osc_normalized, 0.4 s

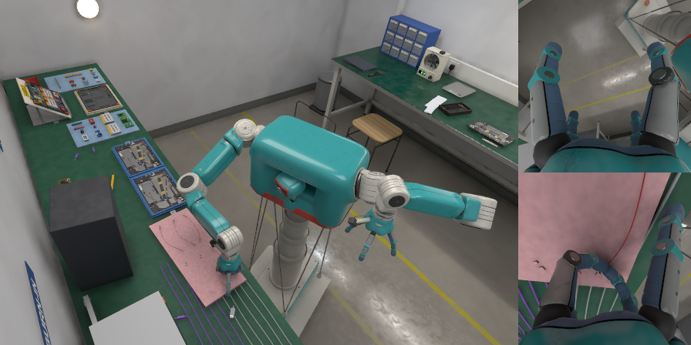R 451 -55 18, 0 -1 -100, -57 82 -1, 0, tips 0 -4 111, 87 0 116, 0 6 111, -83 0 118. L 271 341 339, 0 0 -100, 0 -100 0, 126, tips 0 73 123, 73 0 123, 0 -73 123, -73 0 123. Base. Camera 1032 364 1181, -65 -37 -67, -55 84 7

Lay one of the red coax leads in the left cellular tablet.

[-0.071, -0.191, 0.473, 0.213, -0.289, -0.001, 0.99, 0.000, 0.000, 0.000, 0.003, 0.000, -0.010, 0.000, 0.008, 0.002, 0.004, 0.000, -0.002, 0.000, 0.000, 0.000, 0.000, 0.000, 0.000, -1.00, 0.000, 0.000, 0.000, 0.000, 0.000, 0.000, 0.000, 0.000, 0.000, 0.000, 0.000, 0.000, 0.000, 0.000, 0.000]
